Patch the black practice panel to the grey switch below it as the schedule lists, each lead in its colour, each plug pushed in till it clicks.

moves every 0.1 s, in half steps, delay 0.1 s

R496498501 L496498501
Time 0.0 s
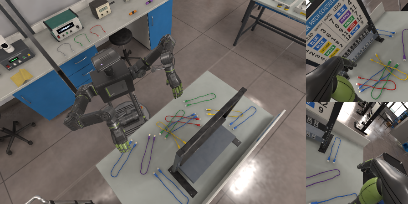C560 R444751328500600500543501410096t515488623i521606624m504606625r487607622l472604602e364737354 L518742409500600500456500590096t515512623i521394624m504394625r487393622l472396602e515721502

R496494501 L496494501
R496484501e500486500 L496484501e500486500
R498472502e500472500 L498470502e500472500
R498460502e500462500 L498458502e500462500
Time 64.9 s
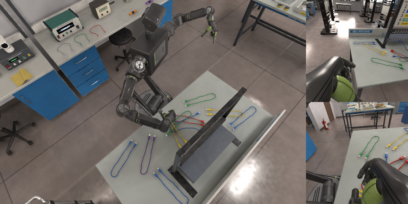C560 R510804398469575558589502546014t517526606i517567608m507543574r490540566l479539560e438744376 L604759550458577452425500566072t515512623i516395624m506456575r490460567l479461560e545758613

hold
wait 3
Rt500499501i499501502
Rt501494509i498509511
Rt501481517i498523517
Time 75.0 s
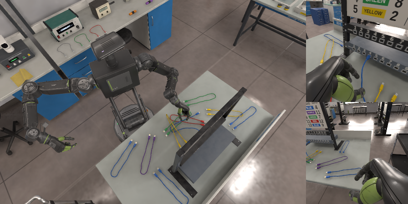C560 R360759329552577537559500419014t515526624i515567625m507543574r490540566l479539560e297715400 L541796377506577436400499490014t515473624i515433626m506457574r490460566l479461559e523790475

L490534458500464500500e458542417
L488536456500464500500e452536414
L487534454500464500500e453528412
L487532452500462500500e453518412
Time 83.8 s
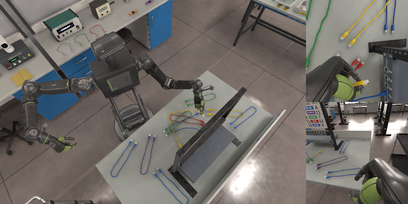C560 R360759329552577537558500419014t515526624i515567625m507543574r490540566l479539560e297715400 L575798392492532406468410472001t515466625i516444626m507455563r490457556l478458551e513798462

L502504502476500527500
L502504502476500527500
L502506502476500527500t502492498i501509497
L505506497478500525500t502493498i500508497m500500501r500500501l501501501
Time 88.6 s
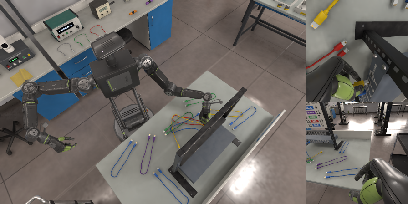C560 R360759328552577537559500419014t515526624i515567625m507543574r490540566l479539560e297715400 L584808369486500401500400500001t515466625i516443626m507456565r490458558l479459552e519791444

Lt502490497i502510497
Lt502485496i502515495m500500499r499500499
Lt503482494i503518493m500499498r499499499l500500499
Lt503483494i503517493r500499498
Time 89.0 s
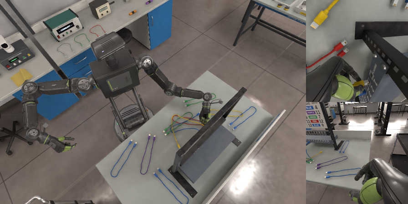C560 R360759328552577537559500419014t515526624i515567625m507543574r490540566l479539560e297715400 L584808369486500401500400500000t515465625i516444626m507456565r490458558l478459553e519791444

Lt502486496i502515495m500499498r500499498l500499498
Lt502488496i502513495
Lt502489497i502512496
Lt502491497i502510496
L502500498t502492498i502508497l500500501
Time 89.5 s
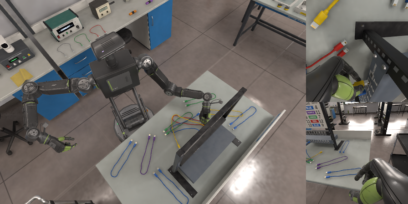C560 R360759328552577537559500419014t515526624i515567625m507543574r490540566l479539560e297715400 L584808369486500401500400500001t515466625i516444626m507455563r490457556l478458551e519791444

L503500496i501508497m500501501r500500501
L505498497t501490497i501510497l501501501
L505498497t502487496i502513495
Li502514495m500500499r500500499
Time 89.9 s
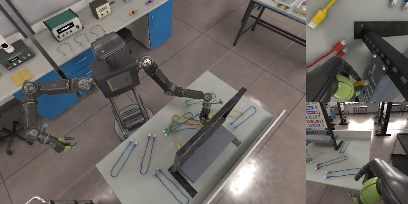C560 R360759328552577537559500419014t515526624i515567625m507543574r490540566l479539560e297715400 L585808369486500401500400500001t514465625i516443626m507456564r490457557l478459552e519790443

Ll500499499
Li502513495
hold
hold
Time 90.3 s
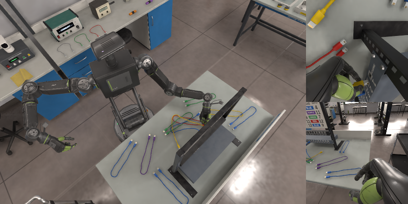C560 R360759329552577537559500419014t515526624i515567625m507543574r490540566l479539560e297715400 L585808368486500401500400500001t514465624i516444626m507455563r490457556l478458551e519790443

hold
Lt504486496i503514495
hold
L502500502
L500500502
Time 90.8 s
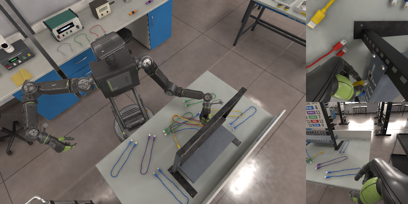C560 R360759329552577537559500419014t515526624i515567625m507543574r490540566l479539560e297715400 L585808369486500401500400500000t515465624i517443626m507455563r490457556l478458551e519790443

hold
L500500500t503488496i500513495
L498500500t503489497
L498500498i501512496
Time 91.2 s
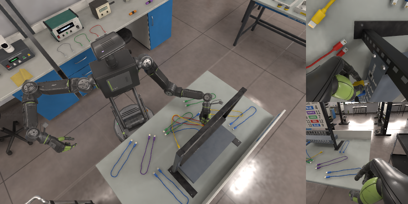C560 R360759329552577537559500419014t515526624i515567625m507543574r490540566l479539560e297715400 L585808368487500401500400500001t515465625i516443626m507455563r490457556l478458551e519790443

L500500498
L504500499
Li502511496
L502498500t504490497
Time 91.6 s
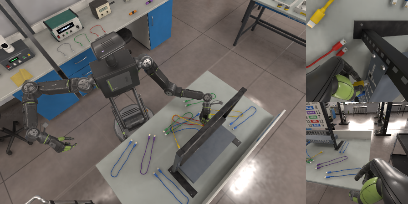C560 R360759329552577537559500419014t515526624i515567625m507543574r490540566l479539560e297715400 L585809368486500401500400500001t514465625i516443626m507455563r490457556l478458551e519790443

Li501510497
Lt504491498i501509497
Li501510497
hold
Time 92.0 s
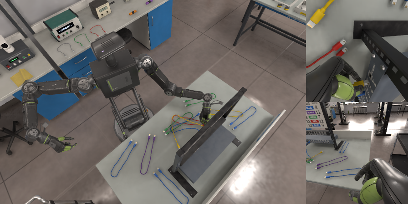C560 R360759329552577537559500419014t515526624i515567625m507543574r490540566l479539560e297715400 L585808368486500401500400500001t515466625i516443626m507455563r490457556l478458551e519790443

Li501509497m500500501r500500501l500501501
Lt503493498i501507498
Lt502494498i501506498m500500503r500501502l501501502
Lt502496499i501504499m499501504r500501503l501501503
L505498497m499501504r500501504l501501503
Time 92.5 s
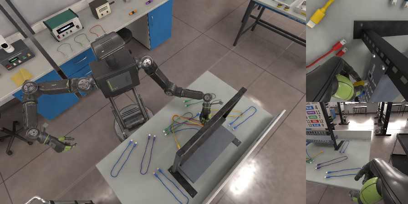C560 R360759329552577537559500419014t515526624i515567625m507543574r490540566l479539560e297715400 L585808368486500401500400500002t515466625i516443626m507456566r490458558l478459553e519790443

L507496495t502494498i501506498m500500503
L507494495t502493498m500500501r500500501
L505496497i501507498
L504496499t502491498i501510497m500500499r500500499l500500499
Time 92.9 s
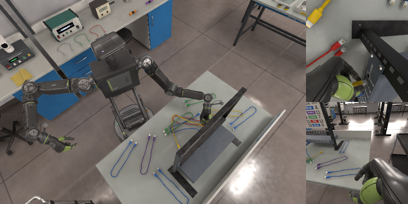C560 R360759329552577537559500419014t515526624i515567625m507543574r490540566l479539560e297715400 L585808367486500401500400500001t515465624i516443626m506456568r490459561l479460555e520789442

L504496499t503487496i502514495m500500498r500500498l500499498
Lm500500497r500499497
Lt503489497i502513496m500500497l500499498
Lt503490497i502511496m500500497r500499498l500499498
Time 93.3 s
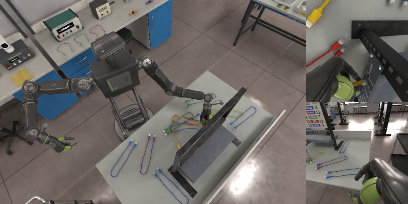C560 R360759329552577537559500419014t515526624i515567625m507543574r490540566l479539560e297715400 L586808367486500401500400500000t514465624i516443626m506456565r490458558l478459553e520789442

Lt503491497m500499498r500499498
L504498499t503492498i502510497
L506498499
L505496497t503489497i502513496
Lt504489497
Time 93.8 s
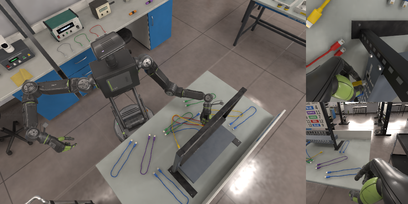C560 R360759329552577537559500419014t515526624i515567625m507543574r490540566l479539560e297715400 L586808367486500401500400500001t514465624i516443626m506455564r490457556l478458551e521789442

Lt504491498i502511496m500500499
Lt504492498i502509497
L505496497t504494498i501508497m500500501r500501501
Lt504494499m500501502l501501501
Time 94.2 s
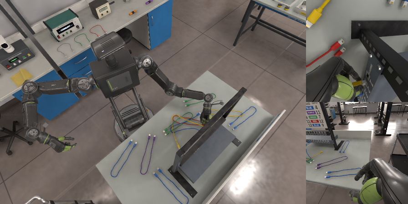C560 R360759329552577537559500419014t515526624i515567625m507543574r490540566l479539560e297715400 L586808367486500401500400500001t514465624i516443626m506455563r490457556l478458551e521789442

Lm500501503r500501502l501501502
Lt504490497i502512496
Lt504487496i502513495m500499500r499500500l500499500
Lt504488497i502512496m500499498r499499498l500499499
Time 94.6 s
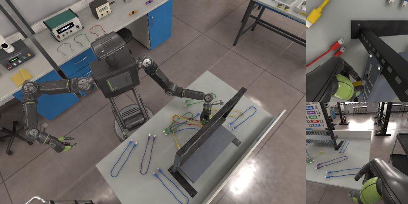C560 R360759329552577537559500419014t515526624i515567625m507543574r490540566l479539560e297715400 L586808367486500401500400500001t515465625i516443626m506456566r490458558l479459553e521789442

Ll500499498
Lt504486496i503515495l500500499
L509496495t505476490i505525489
L513492492t506467484i507534482
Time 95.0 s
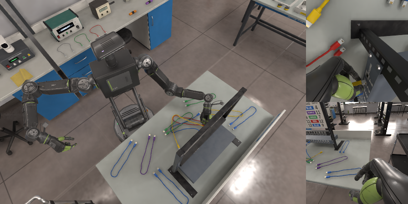C560 R360759329552577537559500419014t515526624i515567625m507543574r490540566l479539560e297715400 L586808367486500401500400500000t514465625i516443626m507455564r490457556l478458551e521788442

L514490490t507467484i507534481
L516488488m500500499
L517486484
L517484480
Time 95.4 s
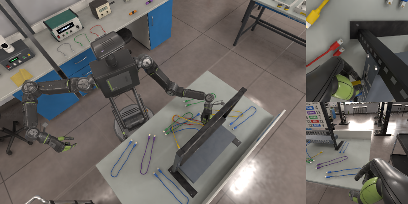C560 R360759329552577537559500419014t515526624i515567625m507543574r490540566l479539560e297715400 L587807366486501401501400499000t513462624i516442626m507455563r490457556l478458551e522787441

L517486480t506469485
L517484478
L517484478
L518486476
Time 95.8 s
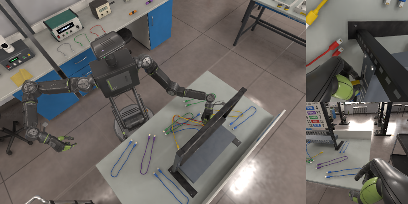C560 R360759329552577537559499419014t515526624i515567625m507543574r490540566l479539560e297715400 L588807366485502401501400498000t511461623i515441626m507455563r490457556l478458551e524785440

L518486476
hold
hold
L515490482t508473488i507534483l500500499
L512492488t507478491i506529487r500499499
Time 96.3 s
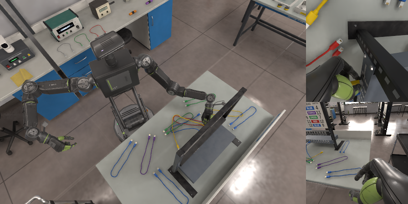C560 R360759329552577537559499419014t515526624i515567625m507543574r490540566l479539560e297715400 L588807366485502401502400498000t511461623i515441626m507455563r490457556l478458551e524785440

L511496492t506481493i505526489
L509498495t506484494i504523491
L509498495t506485495i504521492
Lt505486496i503519493
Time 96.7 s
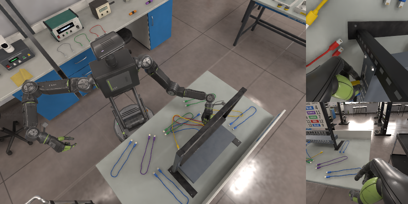C560 R360759329552577537558500419014t515526624i515567625m507543574r490540566l479539560e297715400 L587807366485501401501400499000t512462624i517442627m507455563r490456556l478458550e523786441

Lt503487496i501518493
Li501517494
L507496493t506485495i503519493
L501498496t506484494i503520492
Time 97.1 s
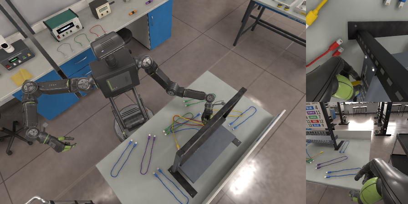C560 R360759329552577537558500419014t515526624i515567625m507543574r490540566l479539560e297715400 L588807366485501401501400499000t511463624i516442626m507455563r490456556l478458550e523786441

L496502499t505488496i503516494
Lt501496499i501506499
L498502500t499501500i500498500
Lt499502500i500496500
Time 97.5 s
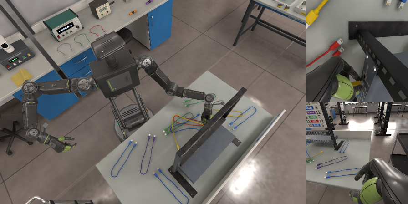C560 R360759329552577537559500419014t515526624i515567625m507543574r490540566l479539560e297715400 L587808366486500401500400500001t512464624i516442627m507455563r490456556l478458550e522787441

Lt499504500i499494500
Lt501505499i499493499m500501505r500502503l501501504
Lt503505500i499497500m500501504r500501503l500501503
Lt503502500i500500499m500501508r500501505l501502506
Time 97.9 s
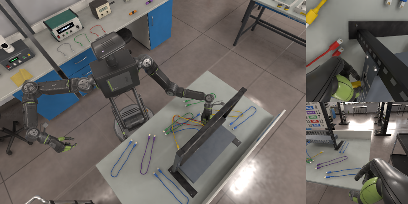C560 R360759328552577537558500419014t515526624i515567625m507543574r490540566l479539560e297715400 L587808366486500401500400500008t512469624i515436626m507456565r490458557l478459552e522788441

Lm500500504r500501503l500501502
Lt501499500m500499504r500503504l501502504
Lm500500502r500502504l501501503
Lm500500502r500501505
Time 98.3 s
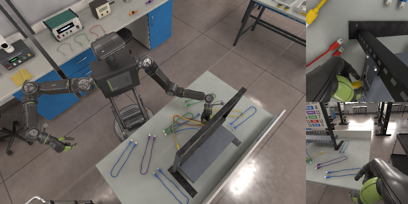C560 R360759328552577537559500419014t515526624i515567625m507543574r490540566l479539560e297715400 L587808366486500401500400500009t514470624i515436625m507456571r490460562l478461557e521788441

Lm499500502r500500502
Lm499500502r500500502l500500501
L499496506
L498496512
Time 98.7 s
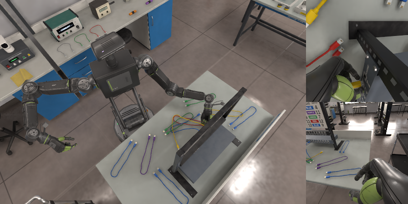C560 R360759328552577537559500419014t515526624i515567625m507543574r490540566l479539560e297715400 L587808366486500401500400500009t515470624i515436625m506456573r490460566l479461559e521788442

L498498516m500500501
L496498514
hold
L499498504
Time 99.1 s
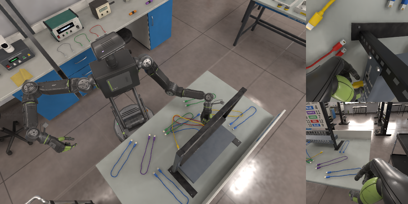C560 R360759328552577537559500419014t515526624i515567625m507543574r490540566l479539560e297715400 L586807368487500401500400500009t515470624i515436625m506457574r490460566l478461559e521789443

hold
hold
Lt500496500i500505500
hold
Lt500496500
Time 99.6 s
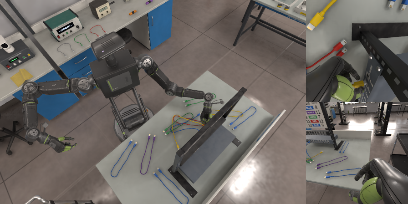C560 R360759328552577537559500419014t515526624i515567625m507543574r490540566l479539560e297715400 L587808369486500401500400500004t515468624i515440626m506457574r490460566l478461559e521789443

Lt500496500i500504500
Li500501500
Lt501500500i500502500
Lt501495498i501508497m500500499r500499499
Lt501488496i502514495m500500497r500500497l501499498
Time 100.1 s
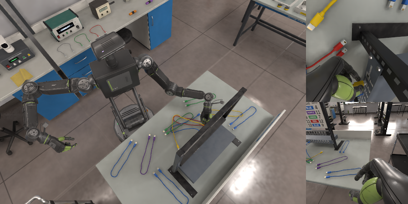C560 R360759328552577537559500419014t515526624i515567625m507543574r490540566l479539560e297715400 L587808369486500401500400500002t515465624i516441626m506456574r490460566l478461559e521789443

Lt501484494i503518493l501499497
Li503516494m500500497r500500497
Lt502484495i503516494m500500497r500500497l501500498
Lm500500497r500500497l501500498
Lm500500497r500500497l500500498
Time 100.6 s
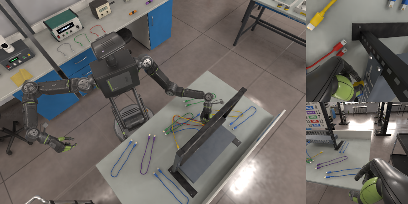C560 R360759328552577537559500419014t515526624i515567625m507543574r490540566l479539560e297715400 L586808369486500401500400500000t515464624i516443625m506456570r490460562l479461556e521789443

Lm500500497r500500497l500500498
hold
Lm500500497r500499497l500499498
hold
Lt501492498i501509497m500500499r500500499l500500499
Lt500501500i500501500m500500502r500501501l500501501
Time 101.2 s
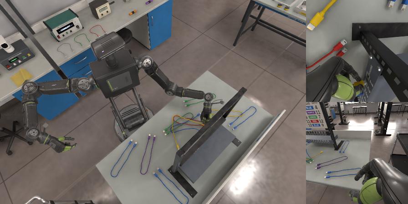C560 R360759328552577537559500419014t515526624i515567625m507543574r490540566l479539560e297715400 L587808369486500401500400500001t515465624i516442626m506456566r490460558l478460552e521789443

Lt500502500i500498500m500500502
Lt500503500i500497500r500500501
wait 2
Li499499500m500500501r500500501l501500501
Lt500501500m500501503r500500503l501501502
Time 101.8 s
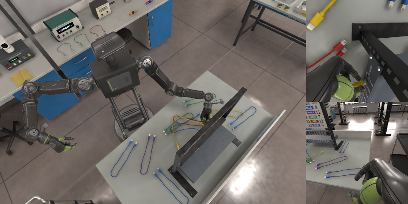C560 R360759328552577537559500419014t515526624i515567625m507543574r490540566l479539560e297715400 L587807369486500401500400500005t515467624i516439626m506456567r490460559l478461553e521789443

Li499499500m500502504r500500504l501501503
Lm500501504l500500502
Lr500500502l500500502
Lm500500502r500500502l500500502
